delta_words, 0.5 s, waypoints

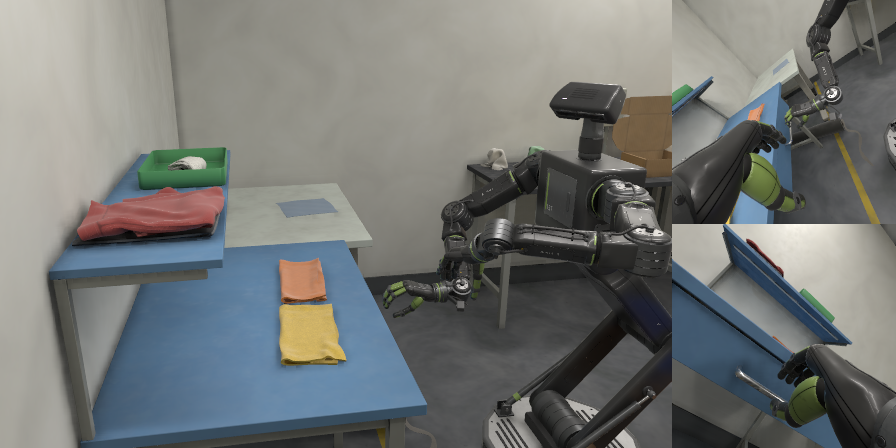R 160 815 1621, -78 62 -10, -62 -78 -9, 30, tips 15 25 124, 21 69 125, 4 70 125, -13 71 121, -28 73 109. L 308 608 1343, -8 98 17, 39 18 -90, 78, tips 15 0 125, 21 -93 126, 4 -93 125, -13 -94 122, -28 -95 107. Base. Camera 1574, 0 31 95, 100 1 0

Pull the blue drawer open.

R left 41 down 31 near 10 tipaway 0 close 3t500501500i500499501m500498500r500499500l500499500 L right 0 tipaway 0 close 1t500500500i500500500m500500500r500500500l500500500 B500500500
